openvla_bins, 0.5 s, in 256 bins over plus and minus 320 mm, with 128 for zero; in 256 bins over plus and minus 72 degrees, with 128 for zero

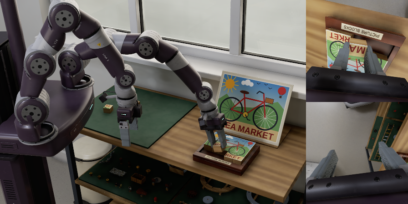R -79 112 1554, 6 88 48, 21 -48 85, 94. L 257 164 1763, 29 90 31, -78 4 62, 35. Base. Camera 1085, -6 -88 -48

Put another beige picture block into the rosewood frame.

128 128 128 128 128 128 255 130 135 133 128 128 128 74 128 128 128
